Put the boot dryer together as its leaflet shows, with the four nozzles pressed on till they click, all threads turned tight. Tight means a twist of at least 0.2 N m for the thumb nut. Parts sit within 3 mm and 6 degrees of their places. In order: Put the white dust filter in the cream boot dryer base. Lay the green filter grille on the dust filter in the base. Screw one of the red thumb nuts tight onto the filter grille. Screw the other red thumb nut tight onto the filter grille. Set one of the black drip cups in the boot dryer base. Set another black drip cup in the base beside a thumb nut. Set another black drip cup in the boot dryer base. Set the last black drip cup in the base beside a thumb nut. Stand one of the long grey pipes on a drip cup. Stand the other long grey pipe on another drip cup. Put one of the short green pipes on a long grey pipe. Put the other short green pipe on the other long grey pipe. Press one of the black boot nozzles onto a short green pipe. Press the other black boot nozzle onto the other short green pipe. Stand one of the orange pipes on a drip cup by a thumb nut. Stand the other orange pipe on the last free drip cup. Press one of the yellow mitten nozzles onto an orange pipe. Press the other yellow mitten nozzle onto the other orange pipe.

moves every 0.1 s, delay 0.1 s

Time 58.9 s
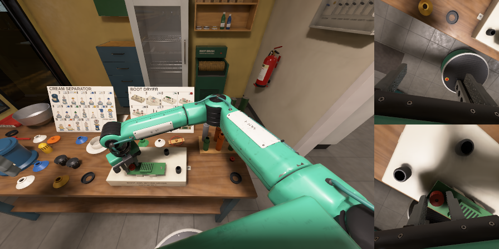C542 R437631322499600501568500574037e528566344 L374577285500600500596500527110e341545201 E485542

R501499500500498500500
hold
R501499499500504500478
R501499499500523500500e499507499
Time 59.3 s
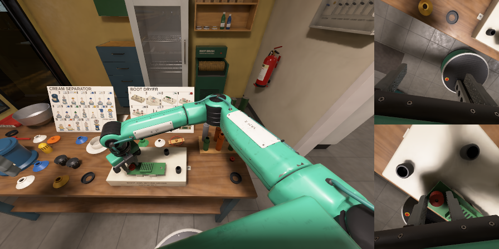C542 R437631322499600501564500577035e528566344 L374577285500600500596500527110e341545201 E485542

R501499499500543501500
R501499499499554501500
R501499499499557501500
R501499499499557501500
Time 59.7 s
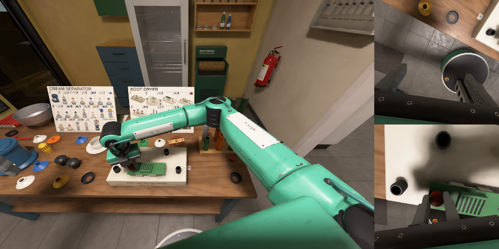C542 R437631322499600501597500526025e528568344 L374577285500600500596500527110e341545201 E485542

R501499499499556501500
R501499499499557501500
R501499499499557502500
R501499499500557502500
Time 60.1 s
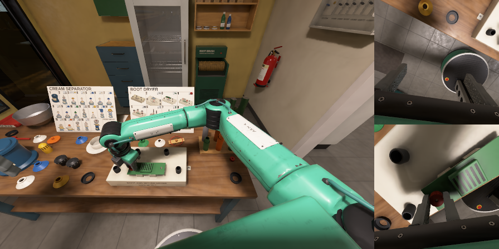C542 R437631322500600501585500447025e528570344 L374577285500600500596500527110e341545201 E485542

R500499499500556501500
R500499499500556501500
R500499499500557501500
R500499499500557501500
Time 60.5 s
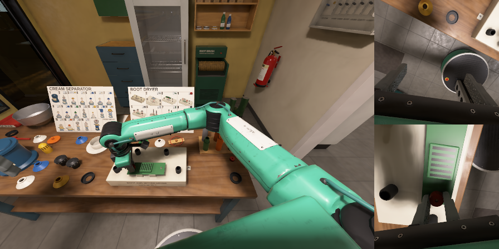C542 R437631322500600501521501402025e528573344 L374577285500600500596500527110e341545201 E485542

R500499500500555502500
R500499500500547502500
R500499500500539501500
R500499500500534501500e500510498
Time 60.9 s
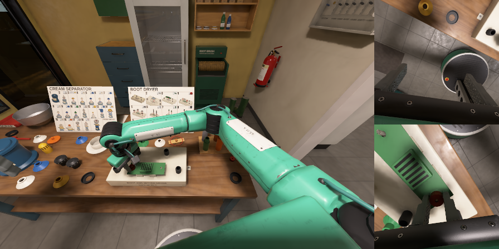C542 R437631322499600501450501413025e528576343 L374577285500600500596500527110e341545201 E485542

R500499500500533501500
R501499500500533501500
R501499499499532501500
R502499499499524500500
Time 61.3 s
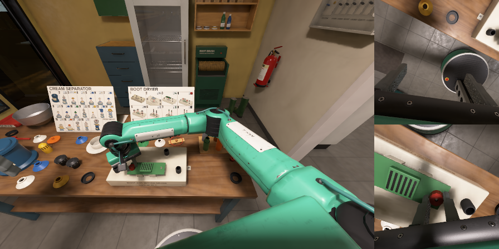C542 R437631322499600501416500446024e528579343 L374577285500600500596500527110e341545201 E485542

R501499499500516500500
R501499499500495500500
hold
hold
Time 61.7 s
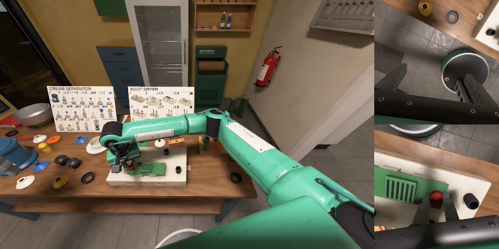C542 R437631322499600501411500454024e528580342 L374577285500600500596500527110e341545201 E485542

hold
hold
R501499499500519501500
R501499499500535501500
R501499499500529501500
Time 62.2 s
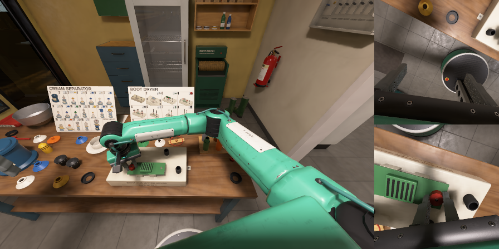C542 R437631322499600501408500462024e528580342 L374577285500600500596500527110e341545201 E485542

hold
hold
hold
R501499500499502500526
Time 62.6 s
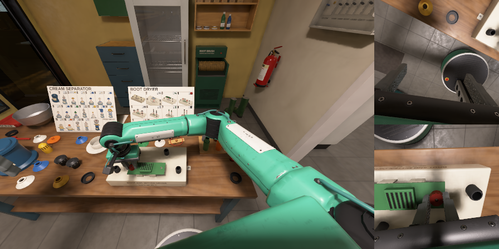C542 R437631322499600502401499485024e528581342 L374577285500600500596500527110e341545201 E485542

hold
R501499499500501500500
R501499499
R504493499
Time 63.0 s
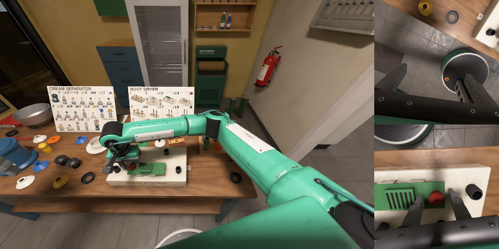C542 R437631322499600501401499486050e528581342 L374577285500600500596500527110e341545201 E485542

R510481500500499500500
R523476500500490500500
R542479501500476500500
R556487502500466500500
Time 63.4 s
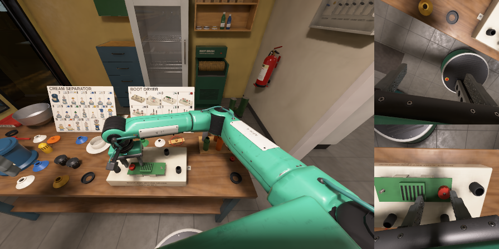C542 R444624322499600501403499476050e532578344 L374577285500600500596500527110e341545201 E485542

R563491503500461500500
R565495502500460499500
R565497502500459499500
R564499503500459499500
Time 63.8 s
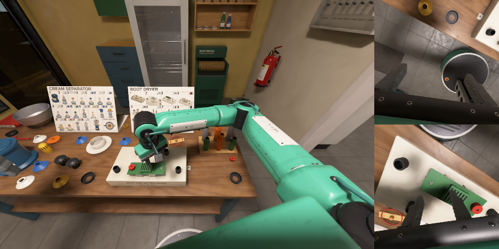C542 R469621323499600501430500429050e555575348 L374577285500600500596500527110e341545201 E485542

R565500504500459499500
R566501505500460499500
R566503505500460499500
R566504506500459499500
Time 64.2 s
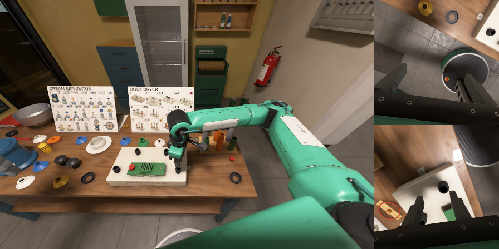C542 R495621325499600501480500402050e583573346 L374577285500600500596500527110e341545201 E485542

R565506507500459499500
R564507507500460499500
R563509508500460499500
R563511510500459499500
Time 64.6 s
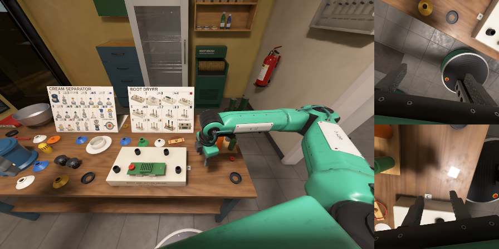C542 R521624328499600500537500407050e611571334 L374577285500600500596500527110e340546201 E485542

R562513512500459499500e555490453
R560517514500460499500e548489453
R558521517500459500500
R551526520500460500500
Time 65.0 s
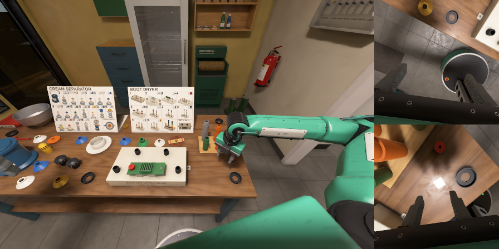C542 R546630334499600500582500443050e635567315 L374576285500600500596500527110e340546201 E485542

R542531524501463499500
R528531524501468499500
R514527521500475499500
R504518513500484500500
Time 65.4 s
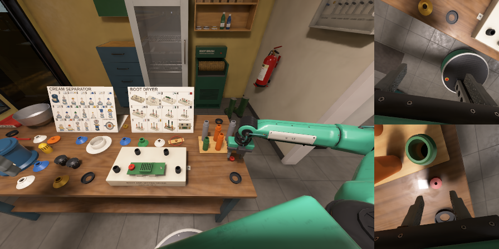C542 R561643344500600499599500489050e643567304 L374576285500600500596500527110e340545201 E485542

R500507506501492500500
R500500500
hold
hold
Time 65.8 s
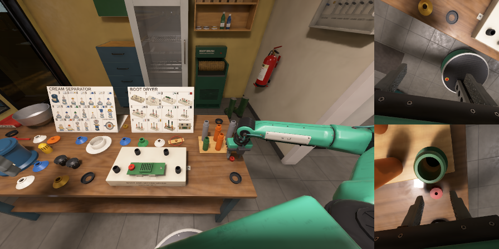C542 R562646346500600500600500500050e642568305 L374577285500600500596500527110e340545201 E485542

R500507500
R499514500500501500500
R500516500
R500512500
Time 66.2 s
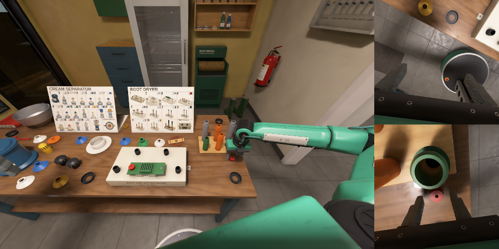C542 R561650347500600500600500499050e641569306 L374577285500600500596500527110e340545201 E485542

R501507499
hold
hold
hold
R500499500500500500466
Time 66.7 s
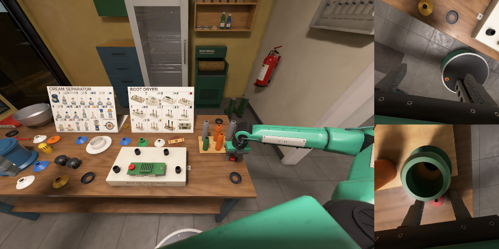C542 R562653347500600500600500499050e641570306 L374577285500600500596500527110e340545201 E485542

hold
R500499499
hold
R500493499
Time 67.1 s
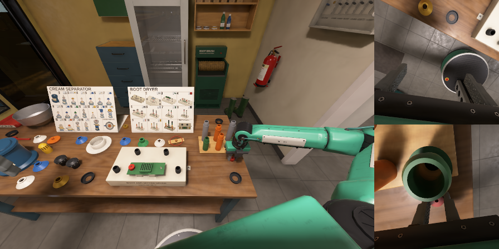C542 R562653347500600499600500499025e641570306 L374577285500600500596500527110e340545201 E485542

R500484499
R500476499
R501474499
R500474500
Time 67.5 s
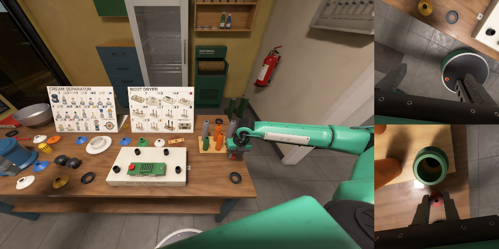C542 R562646347500600500600500499025e642569305 L374577285500600500596500527110e340545201 E485542

R498475499
R489477496500498500500e495493508
R474479492500495500500
R458482488500489500500
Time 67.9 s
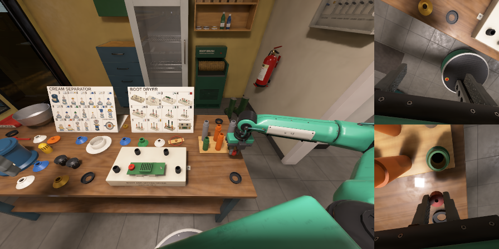C542 R558636346500600500600500501025e642566305 L374576285500600500596500527110e340545201 E485542

R446484485500483500500
R440485483500480500500
R438485483500479500500
R438487482500479500500e447502545
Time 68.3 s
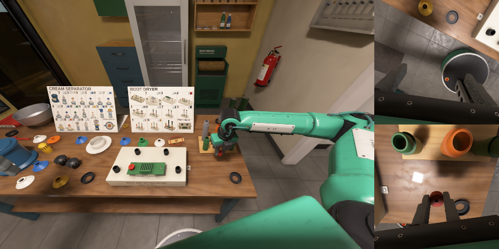C542 R536629340500600500597500525025e630567320 L374576285500600500596500527110e340545201 E485542

R438489482500478500500e443501542
R437490482500478501500e438501538
R438492483500479501500e436502533
R438494482500479500500e432502529
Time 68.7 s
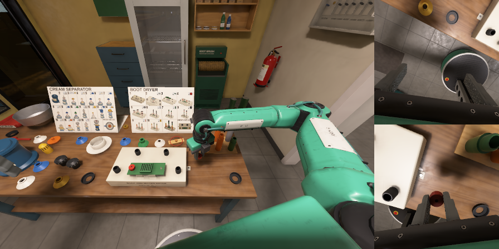C542 R510626333500600500584500554025e606569338 L374577285500600500596500527110e340546201 E485542

R437495482500478500500e431502524
R439498483500479501500e432502517
R442501483501480501500e437501512
R450503486501483501500
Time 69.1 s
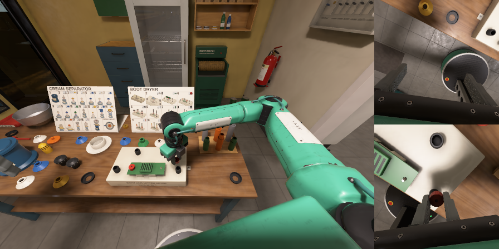C542 R484624325501600500564500577025e578569348 L374577285500600500596500527110e341545201 E485542

R462504489500487501500
R477504493500492501500
R491502497500496501500
hold
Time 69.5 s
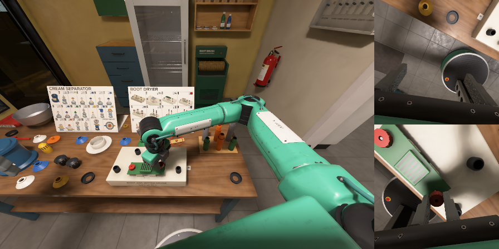C542 R470626322500600501551499586025e559569349 L374577285500600500596500527110e341545201 E485542

hold
R501499499
R501500499
R501502499
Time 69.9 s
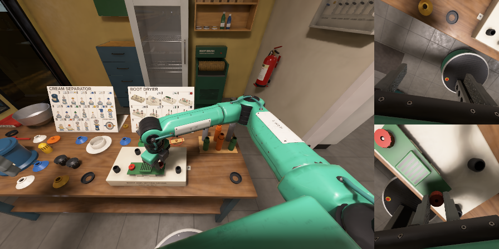C542 R470626322500600500550500586025e559570349 L374576285500600500596500527110e341545201 E485542

R502504499
R502504500
R501505500
R501505500
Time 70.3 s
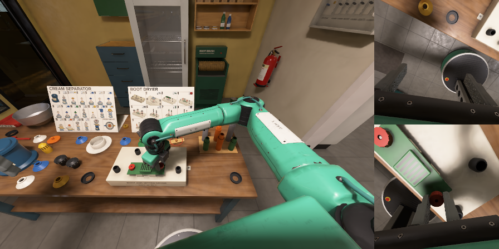C542 R470627322500600500550500586025e559570349 L374576285500600500596500527110e341545201 E485542

R501505499
R501503499
R501502499
R501501500
